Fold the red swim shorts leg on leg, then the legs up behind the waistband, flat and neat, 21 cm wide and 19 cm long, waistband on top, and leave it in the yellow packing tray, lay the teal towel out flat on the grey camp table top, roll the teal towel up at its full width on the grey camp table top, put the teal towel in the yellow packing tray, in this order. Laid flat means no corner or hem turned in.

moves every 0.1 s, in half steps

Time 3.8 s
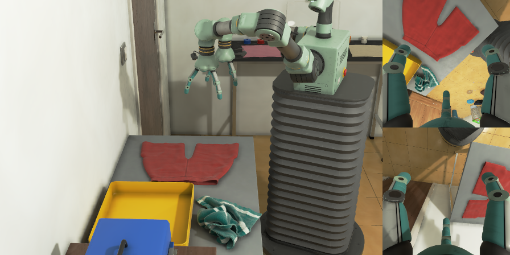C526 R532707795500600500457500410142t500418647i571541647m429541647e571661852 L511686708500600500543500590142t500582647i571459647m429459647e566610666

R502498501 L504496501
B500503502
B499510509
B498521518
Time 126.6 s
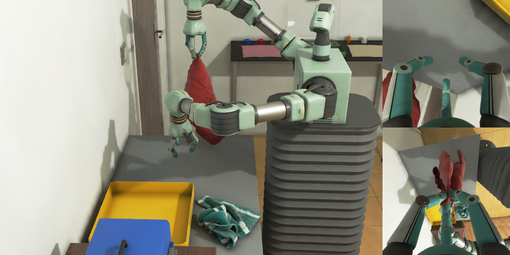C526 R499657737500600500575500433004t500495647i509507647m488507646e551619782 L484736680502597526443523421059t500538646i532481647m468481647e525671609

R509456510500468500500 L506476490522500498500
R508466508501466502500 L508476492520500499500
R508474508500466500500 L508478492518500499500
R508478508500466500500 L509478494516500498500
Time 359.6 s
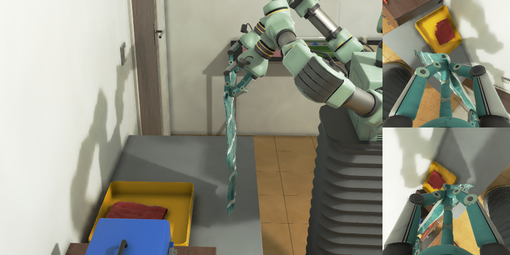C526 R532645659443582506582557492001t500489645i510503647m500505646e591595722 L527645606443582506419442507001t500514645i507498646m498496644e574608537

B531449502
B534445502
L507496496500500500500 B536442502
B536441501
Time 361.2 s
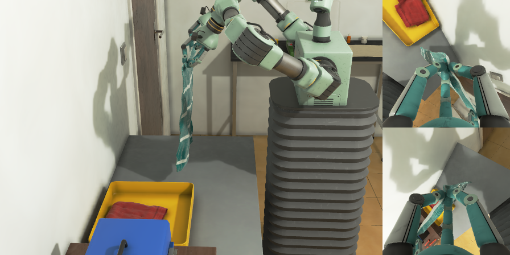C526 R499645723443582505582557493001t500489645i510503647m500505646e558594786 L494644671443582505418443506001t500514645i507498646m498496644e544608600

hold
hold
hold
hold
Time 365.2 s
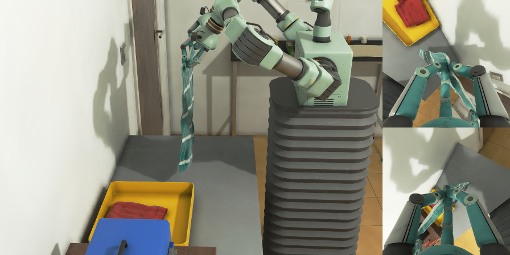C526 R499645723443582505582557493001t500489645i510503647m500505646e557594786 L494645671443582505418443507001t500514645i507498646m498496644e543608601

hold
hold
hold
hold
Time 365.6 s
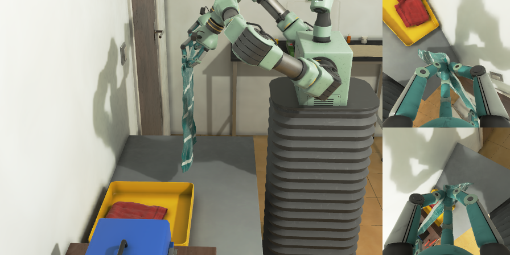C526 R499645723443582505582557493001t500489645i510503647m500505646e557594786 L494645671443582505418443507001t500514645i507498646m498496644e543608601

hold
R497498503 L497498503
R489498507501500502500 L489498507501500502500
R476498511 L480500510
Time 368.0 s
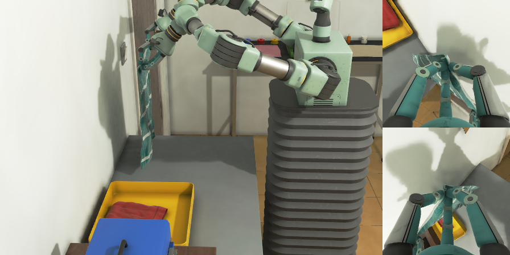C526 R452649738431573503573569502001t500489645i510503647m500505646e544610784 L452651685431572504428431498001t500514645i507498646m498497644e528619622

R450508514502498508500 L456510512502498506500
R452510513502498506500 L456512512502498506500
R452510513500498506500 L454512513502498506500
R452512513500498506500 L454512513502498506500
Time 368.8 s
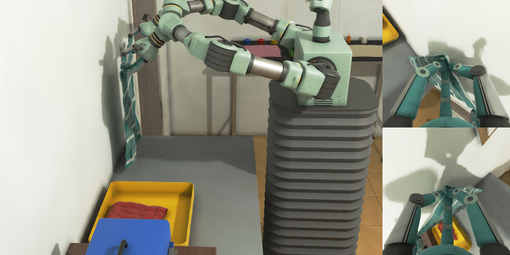C526 R434654742427568503568573504001t500489646i510503647m500505646e537620778 L434656690427568502432427496001t500514645i507498646m498497644e522626634

R479504506501498504500 L481504505
L490502503
hold
hold
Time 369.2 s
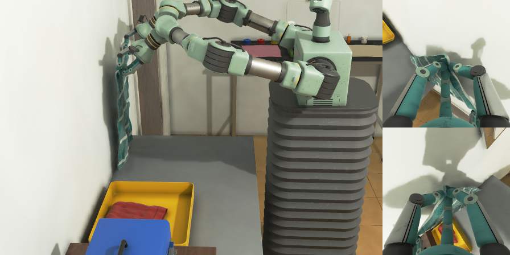C526 R430655743426567502567574505001t500489646i510503647m500505646e536622777 L431658690426567502433426496001t500514645i507498646m498497644e522628636

hold
L504496499
hold
R502498499
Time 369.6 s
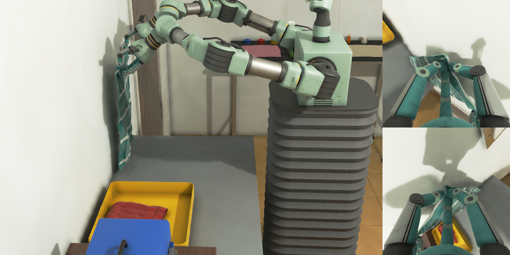C526 R430655743426567502567574505001t500489646i510503647m500505646e536622777 L431658690426567502433426496001t500514645i507498646m498497644e522628636

hold
hold
hold
R508500500 L508500498
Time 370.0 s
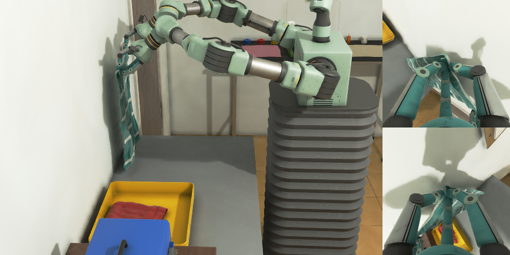C526 R430655743426567502567574505001t500489646i510503647m500505646e535622777 L431657690426567502433426496001t500514645i507498646m498497644e522628636

R515504500 L512504499
R520510499499502498500 L518510497501500498500
R526514497 L522516498501502498500
R531518498501502496500 L526520497501502496500
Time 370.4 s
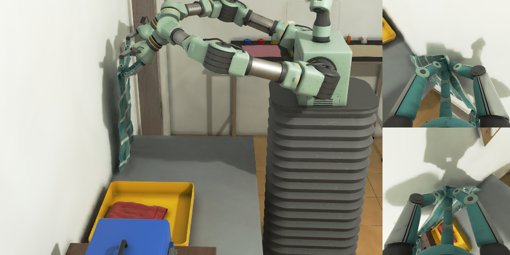C526 R432657742426568503568574504001t500489646i510503647m500505646e536622779 L433659690426567503432426495001t500514645i507498646m498497644e522628634

R534520497501502496500 L530522496501502496500
R534522497501502496500 L532520495501502496500
R536522496499504496500 L532520495501502496500
R537522498499504496500 L532520495499502496500
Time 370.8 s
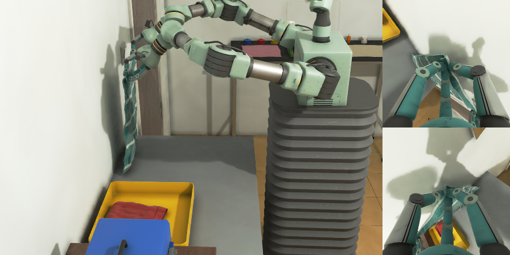C526 R438661742428569504569572504001t500489646i510503647m500505646e538621782 L438663689428569504431428496001t500514645i507498646m498497644e522629630

R537520498501504496500 L532520497499504496500
R536518496501502496500 L532520497501504496500
R536518496501502496500 L532520495500502494500
R536518496499502496500 L532518497500502494500
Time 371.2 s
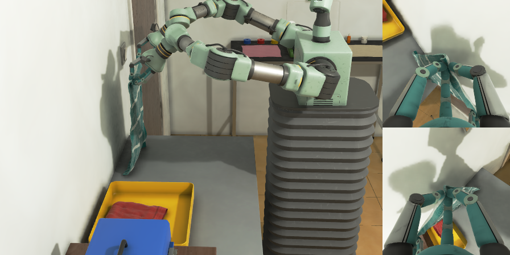C526 R444665742430571505571570502001t500489646i510503647m500505646e539621785 L443668689430571505429430497001t500514645i507498646m498497644e522630626

R539516498499502496500 L532516497499502496500
R539516498499502496500 L534516497499504496500
R541514497501502496500e506494507 L534514497
R541514497501504496500 L534514497501502496500
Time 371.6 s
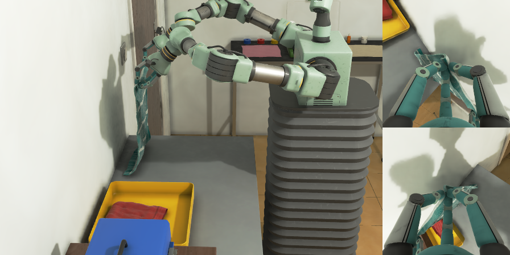C526 R450668741432573506573568501001t500489646i510503647m500505646e540620788 L448671689432573506427432499001t500514645i507498646m498497644e523631623

R540512495 L534512497501502496500
R541512497499504496500 L534512497
R541512497 L537512498499504496500
R539512498499502496500 L537514498
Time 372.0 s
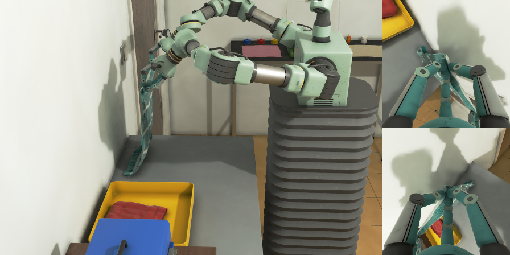C526 R457671741433574507574567500001t500489645i510503647m500505646e542619790 L454674688434574507425433499001t500514645i507498646m498497644e524631620

R539514498501502496500 L535514499499504496500
R539514498501504496500 L534514497
R541514497 L534514497501504496500
R538516496499502496500 L534514497
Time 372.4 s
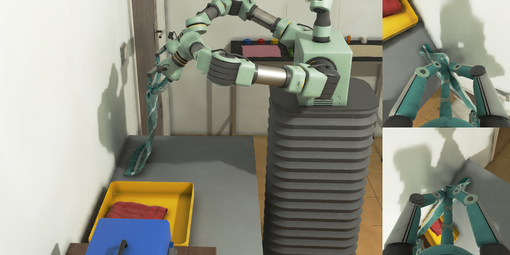C526 R462674740435576508576565499001t500489645i510503647m500505646e543618791 L459676688435576508424435501001t500514645i507498646m498497644e524632617

R536516496499502496500 L532516497501502496500
R535518499499502496500 L532516497
R535518499 L532518497499502496500
R537520498499502496500 L533518499
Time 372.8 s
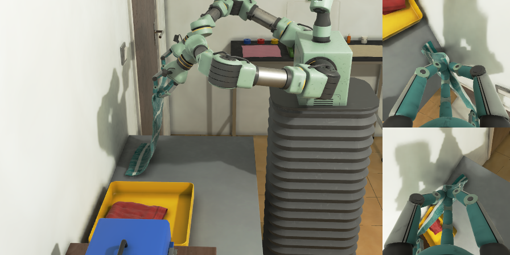C526 R469677740437577509577564497001t500489645i510503647m500505646e544618793 L465680687437577509423436502001t500514645i507498646m498497644e525633615

R536520496 L533520499
R534522497 L532520497499500498500
R535522499501500498500 L532522497499500496500
R535522499501500496500 L532522497
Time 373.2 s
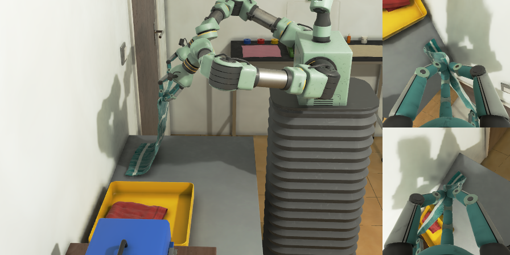C526 R475682739438578509578563497001t500489645i510503647m500505646e544619795 L470684687438578509422438502001t500514645i507498646m498497644e525634614

R533522499 L532524497499500496500
R532524497499502496500 L532524497
R532524497 L531524498499502496500
R532524497 L531524498
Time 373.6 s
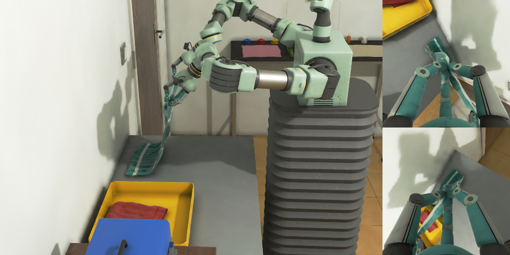C526 R480686739440579509579561496001t500489645i510503647m500505646e544620795 L476689687440579509421439503001t500514645i507498646m498497644e525636613

R532524497499500498500e496508501 L532524497
R532526497499500496500e496508501 L532524497499500498500
R531526498499500496500 L531524498499500496500
R531528498 L531526498
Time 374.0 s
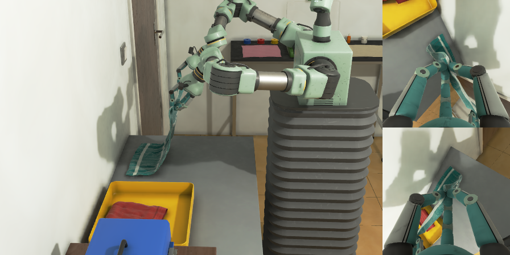C526 R486691739441580509580559496001t500489645i510503647m500505646e544621796 L481694686441580509420440504001t500514645i507498646m498497644e525638612

R531528498499502496500 L531528498499502496500
R529526498 L529526498
R526524497 L527524499
R520518499499500498500 L522518498499500498500
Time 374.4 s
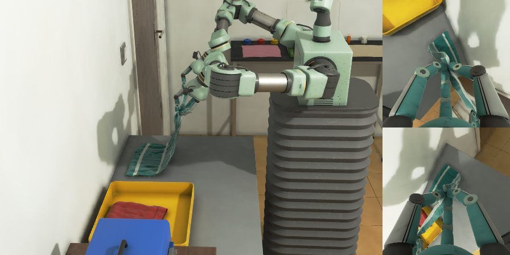C526 R490696738442581509581558495001t500489645i510503647m500505646e543624796 L485699686442581509419442505001t500514645i507498646m498496644e525640611

R516514500 L516512500
L508504500
R506502500
hold
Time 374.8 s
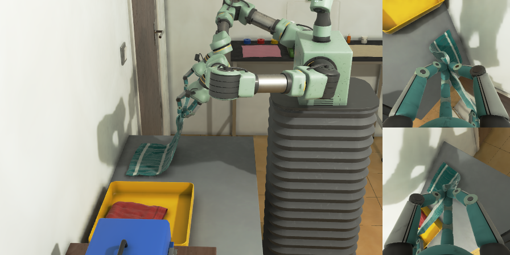C526 R492698738443582509582557495001t500489645i510503647m500505646e543625796 L487701686443582509418442504001t500514645i507498646m498496644e524641611

hold
L504498499
hold
hold
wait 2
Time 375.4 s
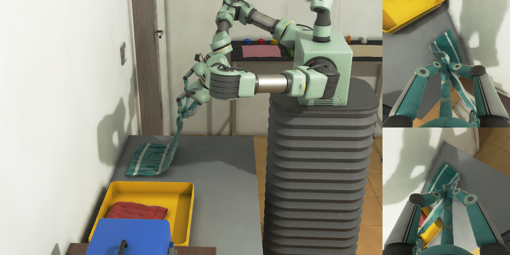C526 R492699738443582509582557495001t500489645i510503647m500505646e543625796 L487701686443582509418442504001t500514645i507498646m498496644e524641611

R500498500 L500498500 B499500500
R498498499 L496496501 B498500500
R496498499 L494496502 B497500500
R494496500 L494496502 B495499500
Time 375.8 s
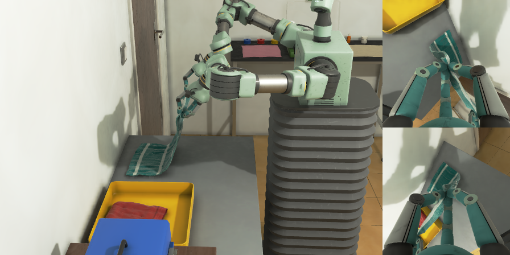C526 R492699738443582509582557495001t500489645i510503647m500505646e543625796 L487701686443582509418443504001t500514645i507498646m498496644e525641611

R490496501 L492498500 B494499500
R488496501 L488496501 B493499500
R486496502 L484496500 B492499500
R481498499 L481498499 B491499501
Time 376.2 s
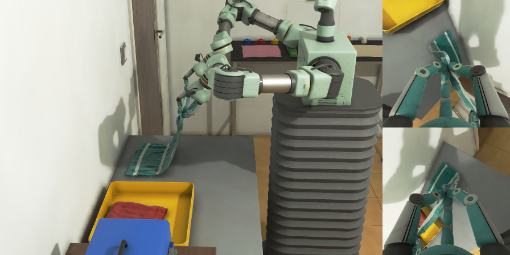C526 R492699738443582509582557495001t500489645i510503647m500505646e546626796 L487701686443582509418443504001t500514645i507498646m498496644e528642612

R479498499 L479498499 B490499501
R477498500 L477498500 B489499500
R475496500 L475496500 B488499500
R473496501 L473496501 B487499500
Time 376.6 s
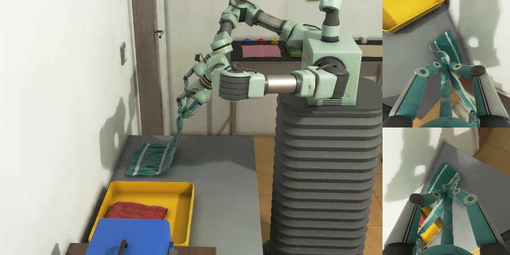C526 R492699738443582509582557495001t500489645i510503647m500505646e549627795 L488701686443582508418443504001t500514645i507498646m498496644e532643612

R471496500 L471496502 B487499501
R469496500 L469498500e496504509 B486499501
R467496501 L466498499e496502509 B485499501
R467498501 L465496499 B484498500
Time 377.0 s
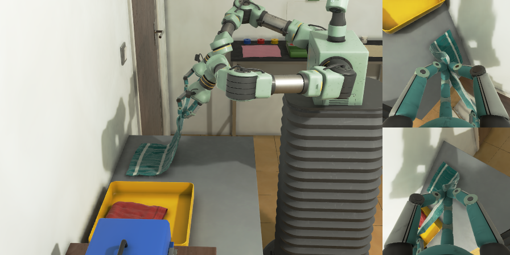C526 R492699738443582509582557495001t500489645i510503647m500505646e554628794 L488701686443582508418443504001t500514645i507498646m498496644e538643613

R467496501 L465494501 B484498500
R465498501 L466496503500502500500 B483498500
R463498502 L463498502 B483499501
R461498500 L461496500 B483499501
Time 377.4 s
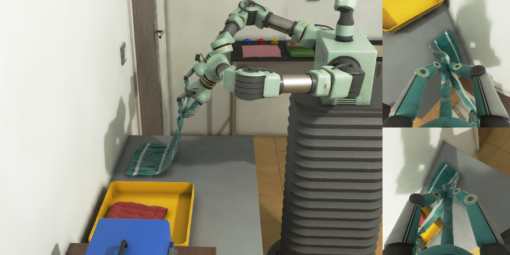C526 R493699738443582508582557495001t500489645i510503647m500505646e559629792 L488701686443582509418443505001t500514645i507498646m498496644e544644615

R460496498501502502500 L460496498 B483499501
R461498500e487508476 L460498498 B482498500
R463498502 L463498500 B482498500
R463496502 L463498502 B482498501
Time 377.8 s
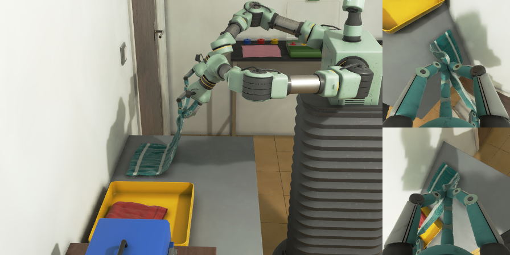C526 R493699738443582509582558495001t500489645i510503647m500505646e565630789 L488701686443582509418443505001t500514645i507498646m498496644e551645617

R463496502 L461496502 B483498501
R461496500 L461496500 B483498501
R461498502 L461496500 B483499500
R463498500 L463496500 B483499500
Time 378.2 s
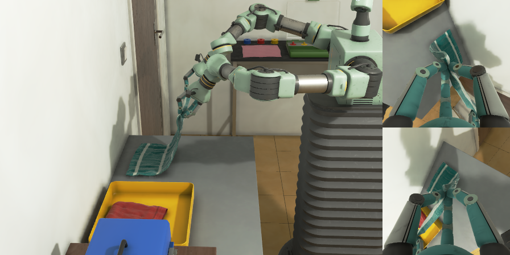C526 R492699738443582509582558495001t500489645i510503647m500505646e570632786 L488701686443582508418443504001t500514645i507498646m498496644e557646620

R465496499 L465496499 B484499500
R466496499 L466496499 B484498501
R467496501 L467498501 B485498501
R469496502 L469498500 B486498501
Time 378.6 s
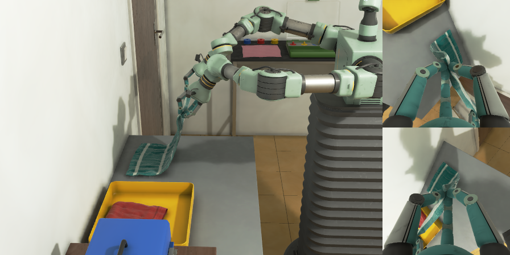C526 R492698738443582509582558495001t500489645i510503647m500505646e575635782 L488701686443582508418443504001t500514645i507498646m498496644e563647623

R469496502 L469498502 B487499500
R471498502 L471498502 B487499500
R473498499 L473496501501502502500 B488499500
R477496500 L477494498 B488499501
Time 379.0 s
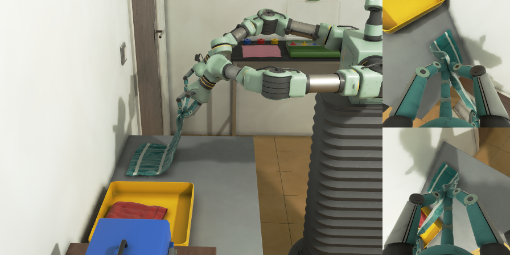C526 R492699738443582509582558495001t500489645i510503647m500505646e579637779 L487701686443582509418443504001t500514645i507498646m498496644e568649627

R479496499 L479496499 B489499501
R484496500 L482498501 B491499500
R485496500 L484498500 B492499500
R484500502 L484498500 B493500500
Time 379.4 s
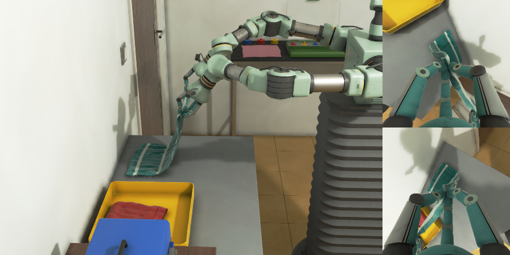C526 R492698738443582509582558495001t500489645i510503647m500505646e582638776 L487701686443582509418442505001t500514645i507498646m498496644e571649630

R488498501 L488498501 B494500500
R492496500 L494496500 B496500500
R496496499 L496496499 B497499501
L498496499 B498499500
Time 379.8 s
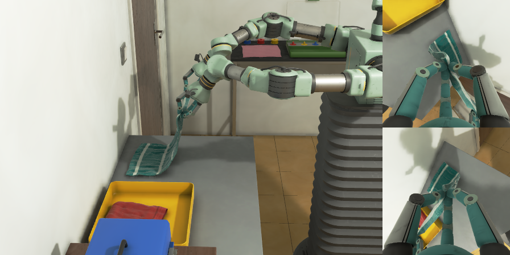C526 R492699738443582509582558496001t500489645i510503647m500505646e583639774 L487701685443582509418442504001t500514645i507498646m498496644e573650632

R500498500
hold
hold
hold
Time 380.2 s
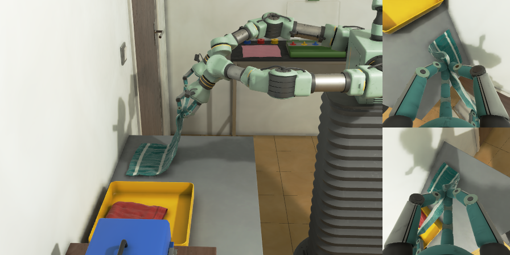C526 R492699738443582509582558495001t500489645i510503647m500505646e583639774 L487701686443582509418442505001t500514645i507498646m498496644e573650632

R504496501
hold
hold
hold
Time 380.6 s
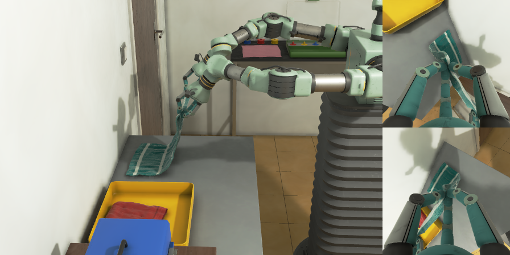C526 R492699738443581509581558495001t500489645i510503647m500505646e583639774 L487701686443582509418442505001t500514645i507498646m498496644e573650632

hold
hold
hold
hold
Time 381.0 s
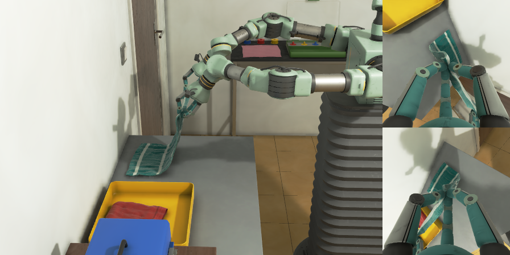C526 R492699738443582509581558495001t500489645i510503647m500505646e583639774 L487701686443582509418442505001t500514645i507498646m498496644e573650632

R508502500 L508500500
R513506501 L513506501
R517514502 L516514500
R521518501 L521518501
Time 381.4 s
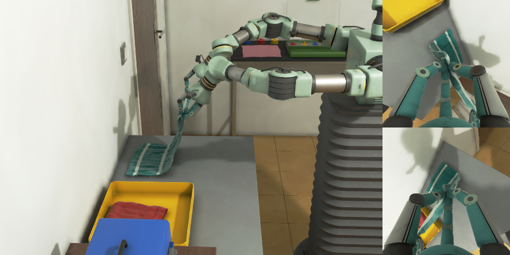C526 R493700738443581509581558495001t500489645i510503647m500505646e583640775 L488703686443582509418442505001t500514645i507498646m498496644e573650631

R527524499499500498500 L525522500
R529526498 L529526500499502498500
R531528500 L531528500
R532530502 L529528498
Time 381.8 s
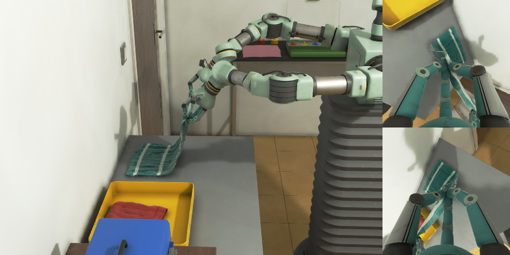C526 R497705738443582509582557495001t500489645i510503647m500505646e584641778 L492707686443582509418443505001t500514645i507498646m498496644e574653628

R532530502499502498500 L529528500498500499500
R529530500 L529528500
R529528500 L529528500
R529528500 L529528498499500498500
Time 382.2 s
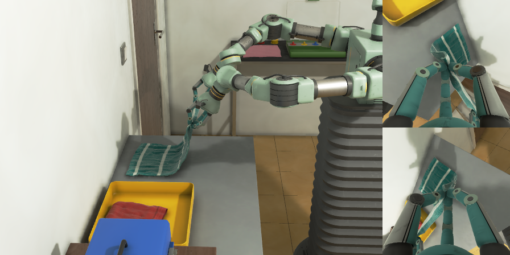C526 R502711738444582509582556494001t500489645i510503647m500505646e584643780 L497713686444582508418443506001t500514645i507498646m498496644e574655626

R531528500498500499500 L529528498499502498500
R531528500 L529528500
R531530500 L529528500
R529530500499502498500 L529528500
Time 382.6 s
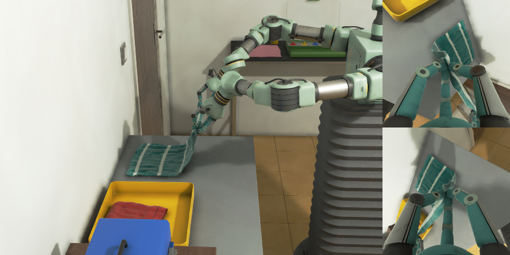C526 R507717738445583508583556494001t500489645i510503647m500505646e585645783 L502719686445583509417444507001t500514645i507498646m498496644e575658624

R529530500 L529528500499500498500
R529528500 L529528498
R531528498 L529528498
R531528500 L529528500498502499500
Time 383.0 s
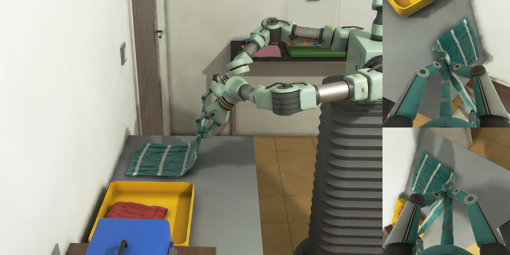C526 R512722738445583508583555493001t500489645i510503647m500505646e585647785 L506724686445583508417445507001t500514645i507498646m498496644e575660622

R531528500 L529528500
R531528500499500498500 L529528500
R529530498 L527528499
R529530498498502499500 L527526499499500498500
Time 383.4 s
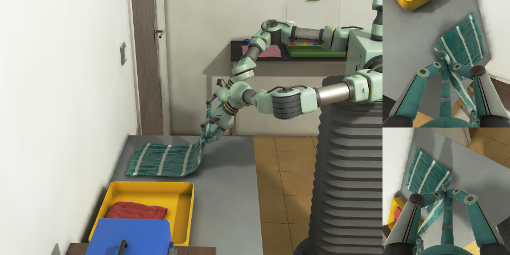C526 R517728738446584508584555493001t500489645i510503647m500505646e586650786 L511729686446584508417445508001t500514645i507498646m498496644e576663620

R529530498 L527526499
R531528498498502499500 L529528498499502498500
R531528500 L529528498
R531528500 L529526498499502498500
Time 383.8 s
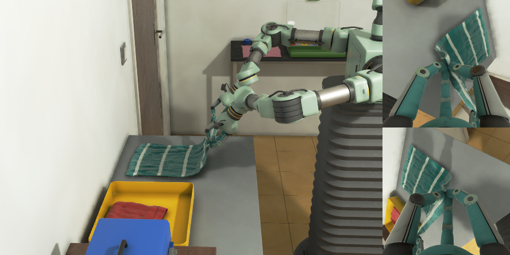C526 R522734738447584508584554491001t500489645i510503647m500505646e586653788 L515735685447584508416446509001t500514645i507498646m498496644e577666619

R531528500499502498500 L529526500
R531528498 L529526500
R531528498e499516498 L529526498498502499500
R531528498499500498500e499514498 L527526499
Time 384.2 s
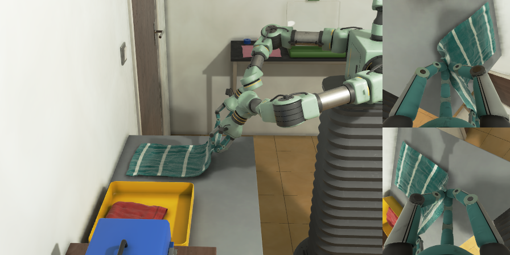C526 R527739737447585508584553491001t500489645i510503647m500505646e586656789 L520740685448585508416447509001t500514645i507498646m498496644e577669618

R529528498 L529528498
R531528498499502498500 L529528498499500498500
R531528498498502499500 L527526499499500498500
R531528498 L527526499499502498500
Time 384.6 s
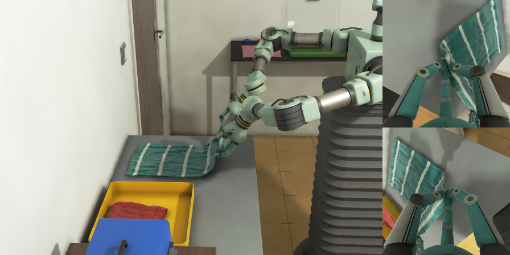C526 R531745737448585508585552490001t500489645i510503647m500505646e587659789 L524745685449585508415448510001t500513645i507498646m498496644e578672618

R531530500 L529528498
R529528500499502498500 L529526498498502499500
R529530498 L527526499
R529530498 L527528499e502516508
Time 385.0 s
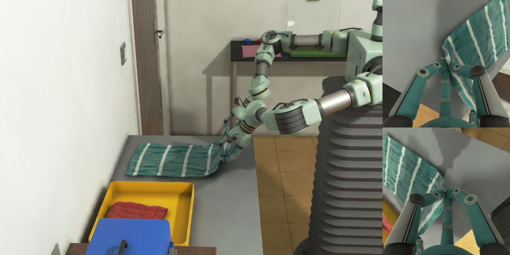C526 R536750737449586508585551489001t500489645i510503647m500505646e587663789 L529750685449586507415449511001t500513645i507498646m498496644e579675617

R529530498499500498500 L527530499499502498500e503514503
R529528498 L527528499e504518505
R529530498498502499500 L527528499499502498500
R529530498 L529528498
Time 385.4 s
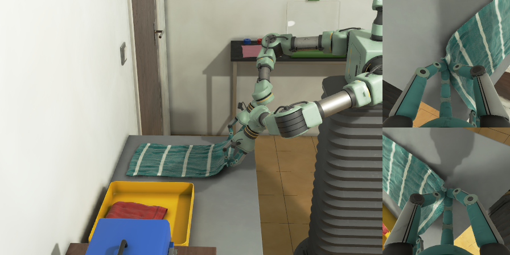C526 R541756736450586507586550488001t500489645i510503647m500505646e588667789 L533756685450586508414450512001t500513645i507498646m498496644e580678617

R529530500 L526528497
R527530501 L527530499e504516505
R525530501 L524530498e497502511
R523526500e500514492 L523526500e492490515
